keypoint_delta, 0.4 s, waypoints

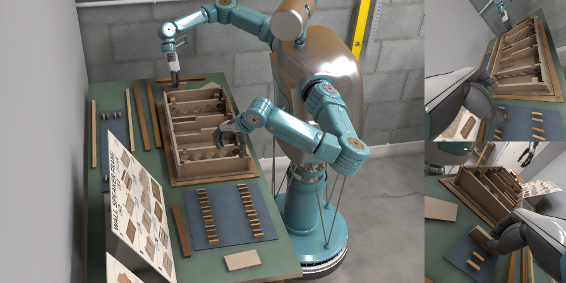R -151 1151 1902, 0 100 0, 19 0 -98, 3, tips 16 37 124, 22 55 125, 6 55 126. L 66 1025 1297, 0 100 0, 77 0 -64, 66, tips 15 -7 125, 21 -87 126, 4 -87 125. Base. Camera 1197, 0 61 79, 100 -1 0

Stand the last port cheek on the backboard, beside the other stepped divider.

R502442492501500495499500504t504533483i497479489m499487494 L500500500504500497497500503t500500500i500500500m500500500 B500500500
